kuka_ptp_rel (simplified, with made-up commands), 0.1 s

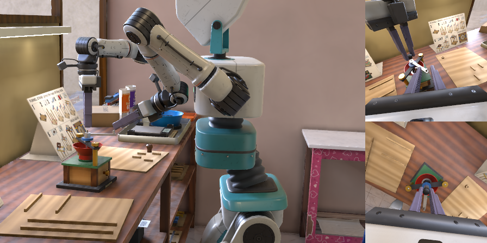R joints 107 13 -95 74 -74 93 -135, 505 -36 219, 0 1 -100, 27 -96 -1, 22. L joints 128 2 -119 140 -143 74 132, 397 -55 213, 77 -39 -50, -45 -89 0, 30. Torso joints 321. Base. Camera 170 1712 573, 1 -98 -19, -100 -1 3

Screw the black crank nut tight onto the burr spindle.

R: PTP_REL {A1 -0.27, A2 0.04, A3 -0.12, A4 0.21, A5 -0.20, A6 -0.29, A7 0.11}
R: GRIP(9.5)
